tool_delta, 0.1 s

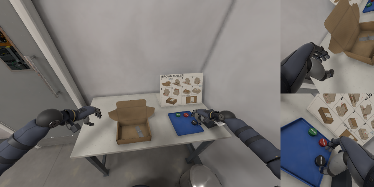R 432 616 429, -3 100 8, -25 -9 97, 55, tips 15 11 124, 23 82 125, 6 82 125, -10 41 66, -21 39 60. L -261 471 324, 8 99 15, -46 17 -87, 36, tips 15 -21 124, 21 -72 125, 4 -72 125, -12 -73 121, -27 -75 109. Base. Camera 1456, 0 64 77, 100 0 0

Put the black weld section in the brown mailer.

R498500502500499500499t500500500m500500500l500500500 L500500500500500500501t500500500i500500500m500500499l500500500 B500500500
